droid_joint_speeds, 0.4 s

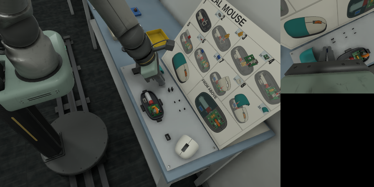R joints 63 27 35 136 -126 11 -68, 433 -219 30, 44 -17 -88, -37 -93 0, 5. Torso joints 486. Camera 188 -604 558, 23 55 -80, 92 -38 1

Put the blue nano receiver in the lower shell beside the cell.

[-0.06, -0.07, -0.07, 0.00, 0.07, -0.06, -0.03, 1.00, 0.000]
